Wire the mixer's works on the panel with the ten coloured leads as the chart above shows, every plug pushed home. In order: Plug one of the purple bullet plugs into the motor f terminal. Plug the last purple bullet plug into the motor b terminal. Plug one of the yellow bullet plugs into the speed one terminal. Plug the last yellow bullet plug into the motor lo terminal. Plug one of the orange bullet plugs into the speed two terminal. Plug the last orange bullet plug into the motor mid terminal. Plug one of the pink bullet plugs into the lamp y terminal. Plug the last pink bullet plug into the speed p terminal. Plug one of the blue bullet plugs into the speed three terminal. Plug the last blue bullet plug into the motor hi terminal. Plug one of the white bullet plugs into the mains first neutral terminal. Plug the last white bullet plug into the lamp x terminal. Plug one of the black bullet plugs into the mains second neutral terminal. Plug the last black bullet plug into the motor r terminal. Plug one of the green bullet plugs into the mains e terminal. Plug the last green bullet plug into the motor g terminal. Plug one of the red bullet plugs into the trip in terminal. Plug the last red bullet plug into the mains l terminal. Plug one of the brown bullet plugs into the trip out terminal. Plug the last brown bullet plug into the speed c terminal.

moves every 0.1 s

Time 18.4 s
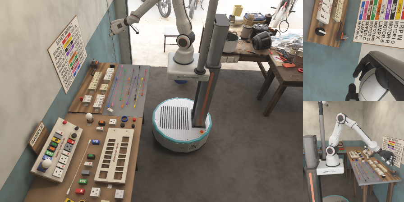C546 R419721682463558572416513447010t524544654i525589657m509562605r486557594l469556585e541612618

R464492452502485506500
R468493448501486504500
R474498443501486503500
R480505439500486502500
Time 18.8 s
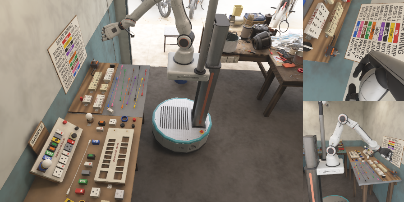C546 R406719661448555566427511433011t524544655i525589657m509562605r486557594l469556585e537613614

R488511439497487500500
R494514441495489498500
R499517439493490496500
R502519435491491495500
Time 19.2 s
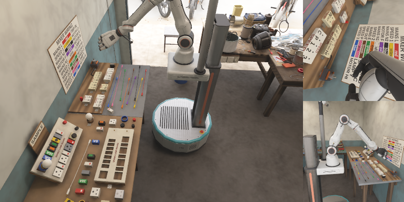C546 R401726633440560553439508421011t524544655i525589657m509562605r486557594l469556585e534614610

R507520436490492494500
R511521439490492493500
R513519446490493493500
R514516455491495494500
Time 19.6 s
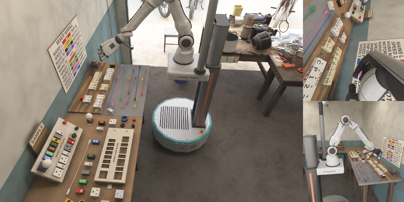C546 R405737603442573536449502414011t524544655i525589657m509562605r486557594l469556585e531615606

R511510471494497496500
R507505485497498497500
R503501496
hold
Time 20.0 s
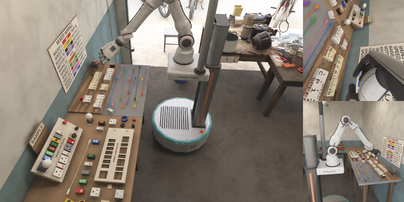C546 R408739596444576532451501413011t524544655i525589657m509562605r486557594l469556585e530615604

R501499501499500500500
hold
R501499500t500502500i500498500
R506501494t500504499i500497499m500500499r500500499l501500499
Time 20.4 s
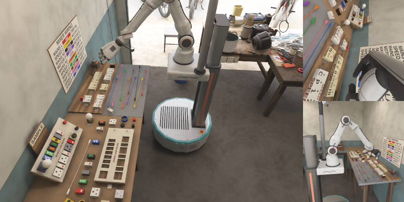C546 R408739596444577532451500413009t524544655i525588657m509562605r486557594l469556585e530615604

R512504486t500501500i500499500m500501500r500499500l501500500
R521507475499500500500t500501500m500500501r500499500
R528511467498501499500m500500501r500500501
R534514460494503496500r500501500
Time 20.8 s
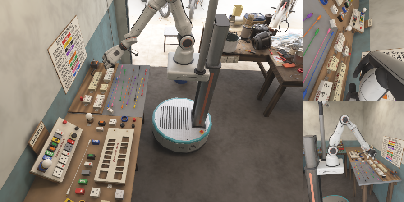C546 R418744583446578530450499413008t524546654i525588657m509562606r486557594l470556585e533614601

R536515457488507493500
R536516457483512491500
R535518458480516489500
R530517463479518488500
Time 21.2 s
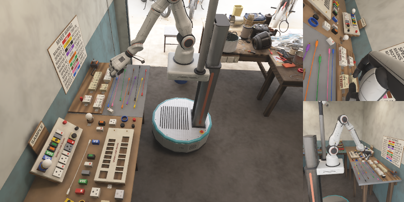C546 R432751566460589519436487424007t524546654i525588657m509562606r486557594l470556585e535613596

R528516467479520488500
R524514472480522489500
R523515475481523489500
R520514477482523489500
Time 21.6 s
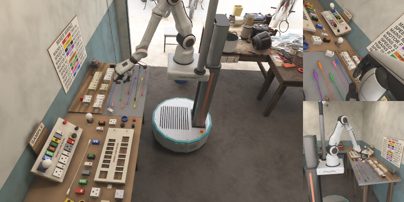C546 R445759550482598497410482460007t524546654i525588657m509562606r486557594l470556585e534614590

R520514479483523489500
R519515481484524489500
R518516482485524490500
R516517484486523491500
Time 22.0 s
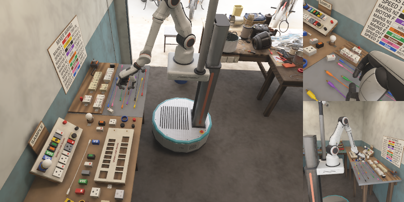C546 R453765541492598479401491494007t524546654i525588657m509562606r486557594l470556585e532616584

R514518486488521492500
R510518489493513495500
R507517493
R504511497
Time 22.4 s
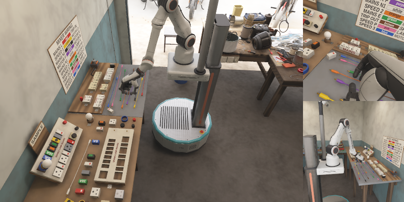C546 R457774535495595469401499515007t524546654i525588657m509562606r486557594l470556585e528620577

R502503500
hold
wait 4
R501498502
hold
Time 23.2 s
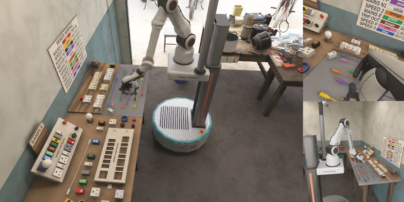C546 R458775534495595469401499515007t524546654i525588657m509562606r486557594l470556585e528621576

R501499501
hold
hold
R498507494
R494515486
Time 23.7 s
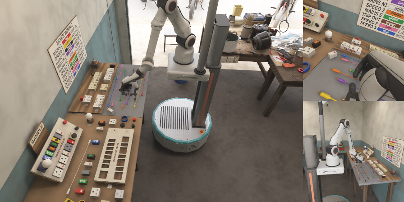C546 R457777533495595469401500515007t524546654i525588657m509562606r486557594l470556585e527622575

R492522481
R493525482
R496523489500500500500
R499518496
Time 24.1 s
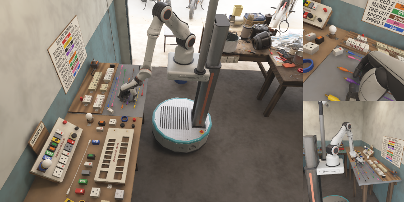C546 R454787526496595470401500514007t524546654i525588657m509562606r486557594l470556585e519630567

R500509500
hold
hold
Rt499499501i499500501
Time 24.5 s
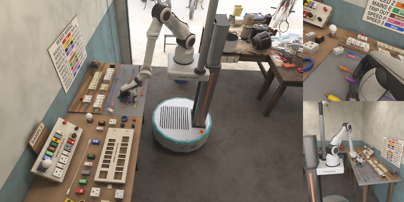C546 R454788526495595469401500515007t525546654i525587656m509562606r486557594l470556585e518632565

R501501501
Rt499499502
hold
hold
Rt500504501i500496501
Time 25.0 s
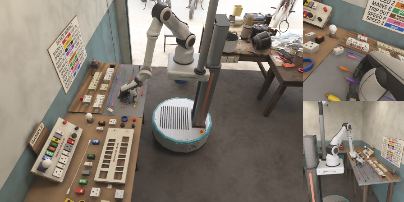C546 R454788526495595470401499515007t524547654i525587656m509562605r486557594l470556585e518632566

hold
Ri501495500
Rt500503500i501495500
Ri501495500
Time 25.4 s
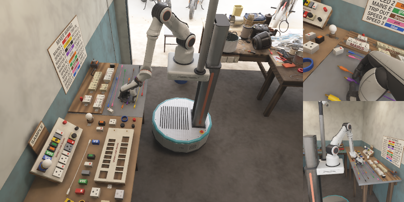C546 R454788526495595470401500515000t525551654i526583656m509561605r486557594l470556585e518632566

Ri500495500
Rt499503500i500495500
Rt500499500i500499500
Rt500502499i501497499m500500498r500500498l500500498
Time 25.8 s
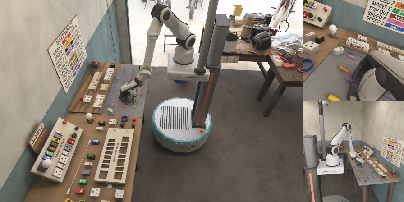C546 R454788526495595469401499515000t525552654i526579657m509561605r486557594l470556585e518632566

Rt500503499i501496498m500499495r500500496l500500496
R502500501r500500496l501500496
R502498501m500500495r500500496l501501496
R501495501m500500495r500500496l501501496
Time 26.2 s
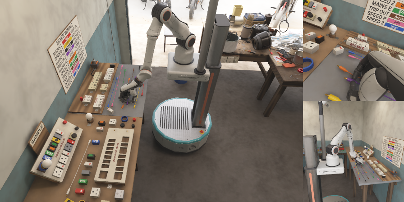C546 R454788526495595470401500515000t525552654i527578656m509561601r486557590l470556581e518632566

R500492501t500503499r500500496
R500490501t500502500i500498500m500500496r500501496l500501497
R501488501i500499500m500502498
R501485501r499502499
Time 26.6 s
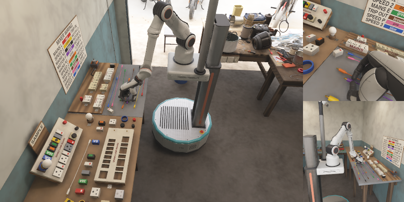C546 R454785526495595470401500515000t525552654i527578657m509561595r486557585l470557577e520629567

R501484500i500497499m500501501l500500501
R500487500
R500493501
hold
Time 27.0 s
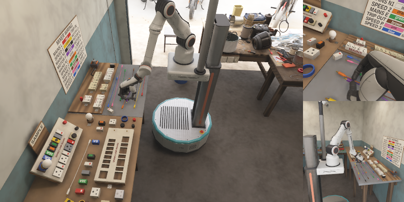C546 R454779526495595470401499515000t525552655i526578657m509562596r486559585l469558577e524626570

hold
hold
R499488500500499501500t500505498i501496498
R496475499500498502500t500507497i501493497m500500498r500501498l501500498
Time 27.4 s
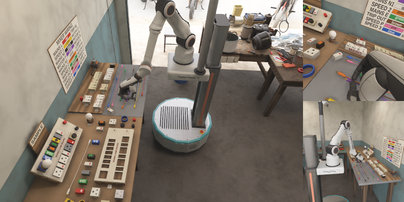C546 R454779526495595470401500514000t525552655i526578657m509562596r486559585l469558577e525625571

R488460497501493507500t501508496i502492496m500501496r500501497l501501497
R480451494503487512500t500507497i501493496m500500496r500501496
R473448491505483516500t501508496i502492495m500501496r500501497l500501497
R469452490507480518500t501509496i502491495r500501497
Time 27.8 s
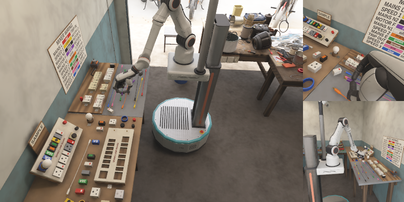C546 R445757523484595472402482496000t525553655i526577657m509563591r486560581l469559574e533617579

R471460490510479518500t501511495i502490494m500501498
R475467492512478518500t501512494i502488493r499501499
R482477496514477518500t501514493i502487492
R488485500515477517500t501515492i502486491
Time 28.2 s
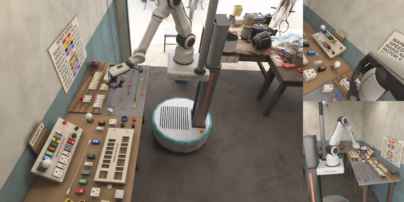C546 R433743520466592482417462459000t525553655i527577657m509564589r485561580l469559573e534616583

R493493506516478515500r500501499
R495499514517479514500
R495505527518480513500
R494511539519480512500
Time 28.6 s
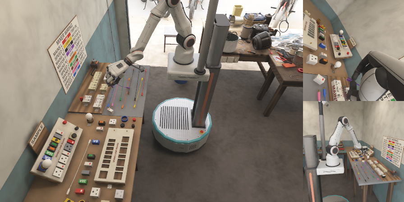C546 R429741525452587493441461429000t525553655i526577657m509564589r486561580l469559573e532616586

R492514549518482510500
R489516555517486508500
R486517558516488507500
R482518558515489507500
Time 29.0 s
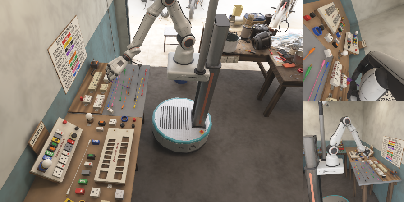C546 R423748551438578503469480407000t525553655i526577657m509564589r486561579l469559573e526617594

R476516554513490507500
R470516550513490507500
R460515541512490508500
R451514530510491507500
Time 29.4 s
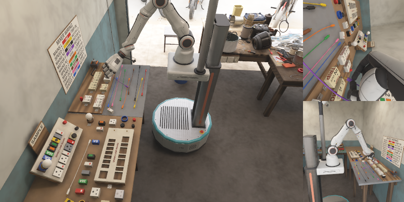C546 R408755572428569507487496401000t525553655i526577657m509564589r486561579l469559573e514624602

R445512519506494504500
R444511511
R449515506
R460519503
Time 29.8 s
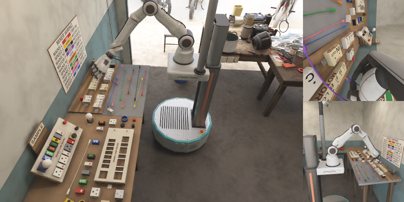C546 R384762579426567506492501400000t525553655i526577657m509564589r486561579l469559573e499638605

R476519501
R490516500
R499509499
Rt502514493i503487492m500500499
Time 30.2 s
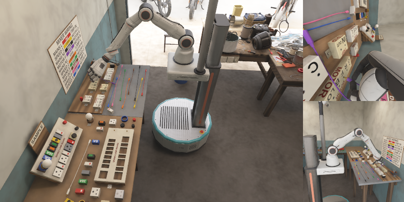C546 R377769580426567507492501400000t525553655i526577657m509564589r486561579l469559573e493646606

Rt501509496i502491495l500501499
Rt500507497i501493497
Rt500507497
Ri501493496
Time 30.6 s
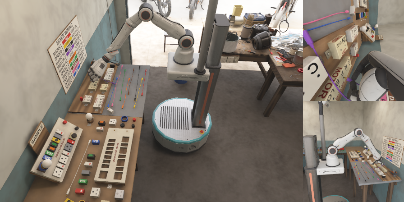C546 R377769579426567507492501400000t524553655i526577657m509564588r486561579l468560572e493646605

hold
hold
R501498500
hold
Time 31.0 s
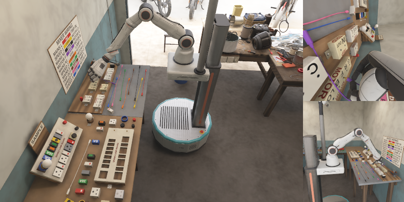C546 R377769579426567507492501400000t525553655i526577657m509564588r486561579l468560572e493646605

R501499500
hold
R500500500
R497502500
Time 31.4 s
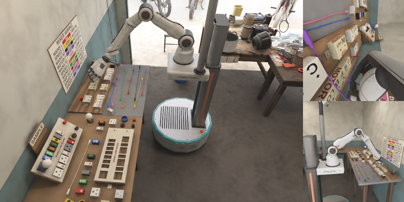C546 R377769579426567507492501400000t525553655i526577657m509564588r486561579l468560572e493646605

R495503499
R495502499
R497502499500500501500
R498503499
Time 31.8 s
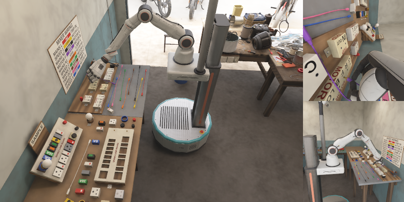C546 R374770578425566507492501400000t524553655i526577657m509564588r486561579l468560572e492649605

Rt501509496i502492495
R502501502t502510496i502490495
R504500503t501508497i501492496
R505500503t501508496
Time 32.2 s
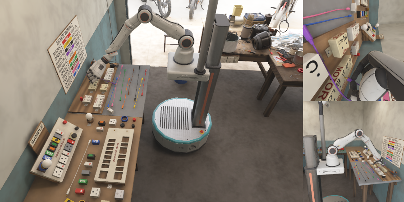C546 R374771579425566507492501400000t524554655i526578657m509564588r486561579l468560572e491649605

R505500502t502510495i502490494
R505500501500500502500t502511494i502488493
R506500500500500504500t502513494i503487493
R507501499500500505500t502514493i503486492
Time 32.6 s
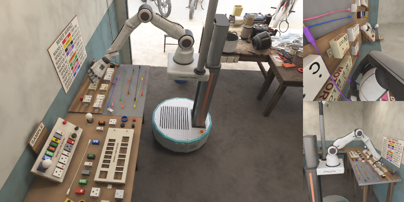C546 R376771579423564507492500400000t524554655i526577657m509564588r486561579l468560572e492648605

R507501499499500506500t502516492i503484491
R507501500499500507500
R507501500500500506500t503516492
R507501500500500504500
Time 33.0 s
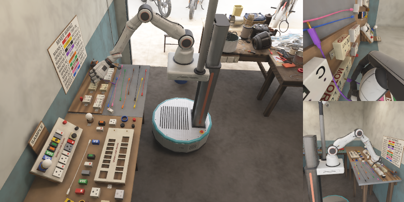C546 R377770578418557506492499400000t523554655i527577658m509564588r486561579l468560572e492648605

hold
R504501501
hold
hold
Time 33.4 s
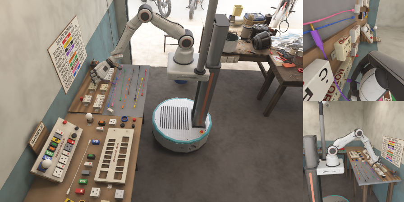C546 R378770578417555506492498400000t523554655i527578658m509564588r486561579l468560572e492648605

R503501501t504519490i503480488m500500501l501499501
Rt505528483i505472480r500500501
R503504501t506530481i506470478
R503506501t507531480
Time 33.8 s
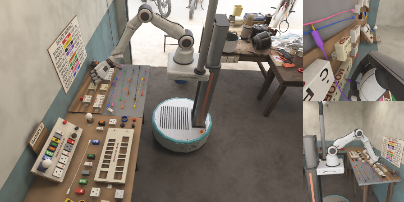C546 R378771578417555506492498400000t523554655i526577658m509564589r486561580l469559572e492648605

R503507502r500500499
R504509502
R505511502
R505510503
